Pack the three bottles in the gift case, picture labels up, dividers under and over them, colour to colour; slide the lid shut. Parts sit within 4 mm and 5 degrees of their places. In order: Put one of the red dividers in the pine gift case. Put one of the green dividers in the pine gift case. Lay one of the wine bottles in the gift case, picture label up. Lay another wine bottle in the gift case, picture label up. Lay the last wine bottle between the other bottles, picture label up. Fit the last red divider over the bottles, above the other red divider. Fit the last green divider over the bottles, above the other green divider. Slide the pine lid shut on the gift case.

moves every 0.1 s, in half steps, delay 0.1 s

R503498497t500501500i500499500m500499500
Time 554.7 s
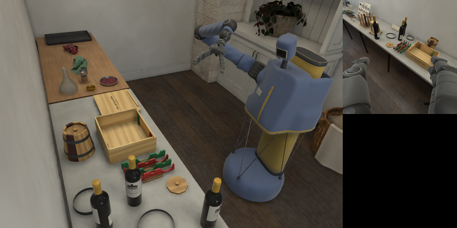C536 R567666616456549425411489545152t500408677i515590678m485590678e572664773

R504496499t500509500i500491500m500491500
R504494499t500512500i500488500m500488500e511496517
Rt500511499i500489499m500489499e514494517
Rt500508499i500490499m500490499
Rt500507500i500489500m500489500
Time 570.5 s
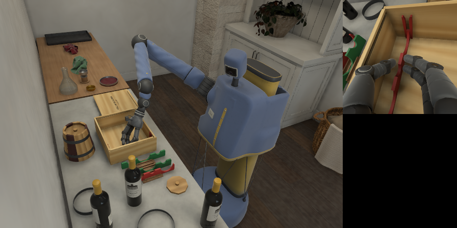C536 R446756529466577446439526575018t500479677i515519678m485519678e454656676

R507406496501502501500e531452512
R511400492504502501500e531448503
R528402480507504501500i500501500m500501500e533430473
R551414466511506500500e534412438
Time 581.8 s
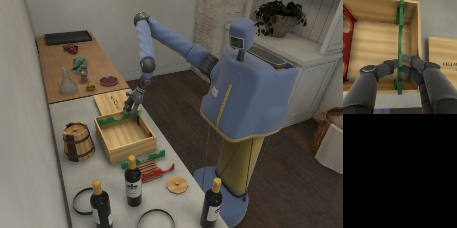C536 R440742584456589487457492590003t500488676i515513678m485513678e458623691

R504536499504502501500e483512474
R504536496507504504500
R504538496510506507500
R506536497510506507500
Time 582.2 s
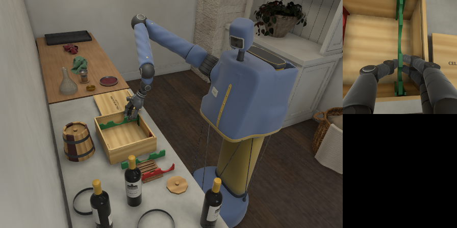C536 R440750583454588490458489590002t500488676i515513678m485513678e453625683

R506534497507506504500
R504530499506504503500t500527486i500475488m500475488
R504526499506502503500e485510462
R503518497504502501500
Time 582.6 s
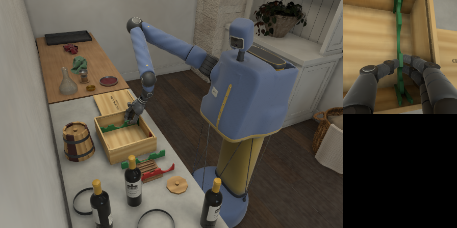C536 R441758583451587497462482591003t500488676i515513678m485513678e448627671

R503510497503502503500
R503504500501502501500
hold
hold
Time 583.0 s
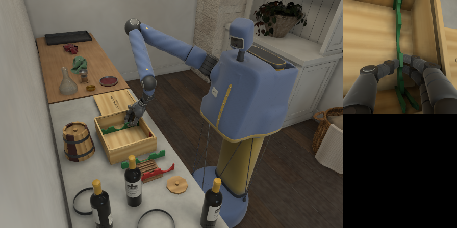C536 R441761583450587499463480591003t500488676i515513678m485513678e446627665

Rt500514494i500487495m500486495
Rt500499500i500499500m500499500
Rt500498500i500501500m500501500
Rt500497500i500502500m500502500
Rt500497499i500503499m500503499
Rt500494500i500505500m500505500
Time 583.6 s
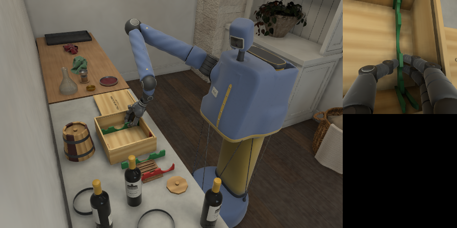C536 R441761583450587499463480591008t500486676i515515678m485516679e446627665

R503496497m500504500
Ri500502500m500502500
hold
hold
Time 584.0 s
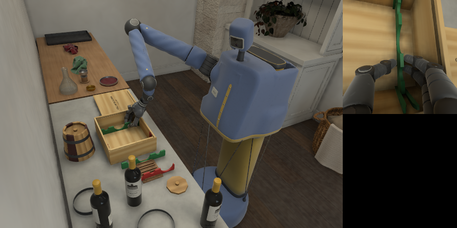C536 R441762583450587499463480591017t500480676i515519678m485520678e446627665

R503494500t500499500
R503488500
R501476499
R501460499
R501442499
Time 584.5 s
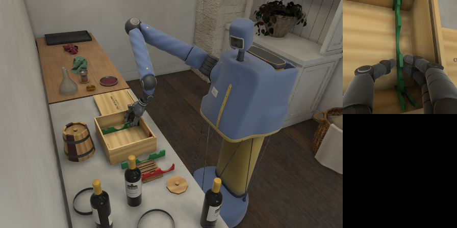C536 R441759583450587499463480591018t500479676i515519678m485519678e447626666

R503426500e527458536
R503414494500498500500e532452536
R503404489500496500500e535452541
R503402475499492499500t500491500i500509500m500509500e535456536
